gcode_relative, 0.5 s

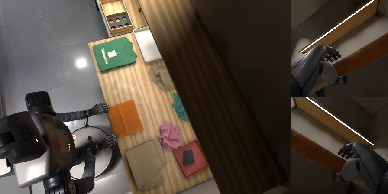R 342 -19 745, 96 9 -26, 26 2 97, 61, tips 15 9 124, 21 85 126, 4 85 126, -12 85 122, -27 86 109. L 354 202 748, 95 -18 -25, -25 4 -97, 60, tips 15 -9 124, 21 -85 125, 4 -85 125, -13 -84 122, -28 -86 109. Base. Camera 421 -193 2136, 18 26 -95, 92 -38 7

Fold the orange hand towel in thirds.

T1 G91 G1 X-2.6 Y0.5 Z2.7 A0.0 B0.0 C0.0 S55.9
T1 M100 (thumb) 0.1 -1.1 0.1
T1 M100 (index) 0.0 -3.0 0.0
T1 M100 (middle) 0.0 -2.0 0.4
T1 M100 (ring) 0.0 0.5 -0.5
T1 M100 (little) -0.5 0.3 0.1
T2 G91 G1 X-2.8 Y-0.7 Z2.6 A0.0 B0.0 C0.0 S49.7
T2 M100 (thumb) -0.4 -5.1 0.0
T2 M100 (index) 0.0 3.6 0.1
T2 M100 (middle) 0.0 2.5 0.0
T2 M100 (ring) 0.0 5.3 0.0
T2 M100 (little) 0.1 4.8 -0.4
